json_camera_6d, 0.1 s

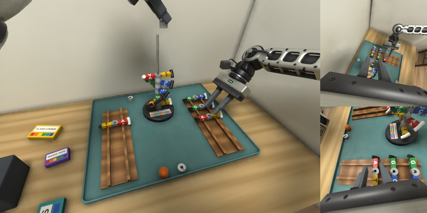R 189 4 530, -57 77 28, -46 -59 67, 34. L 10 -246 398, 58 39 71, 42 60 -68, 22. Base. Head -12 42. Camera 428, 0 -75 -66
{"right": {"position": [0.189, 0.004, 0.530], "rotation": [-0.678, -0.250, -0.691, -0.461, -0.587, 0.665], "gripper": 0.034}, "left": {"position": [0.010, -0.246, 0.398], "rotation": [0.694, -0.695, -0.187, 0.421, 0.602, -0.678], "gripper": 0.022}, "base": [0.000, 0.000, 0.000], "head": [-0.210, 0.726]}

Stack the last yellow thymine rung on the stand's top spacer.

{"right": {"position": [0.189, 0.010, 0.535], "rotation": [-0.678, -0.250, -0.691, -0.461, -0.587, 0.665], "gripper": 0.034}, "left": {"position": [0.004, -0.243, 0.396], "rotation": [0.697, -0.691, -0.191, 0.413, 0.605, -0.681], "gripper": 0.000}, "base": [0.000, 0.000, 0.000], "head": [-0.210, 0.726]}
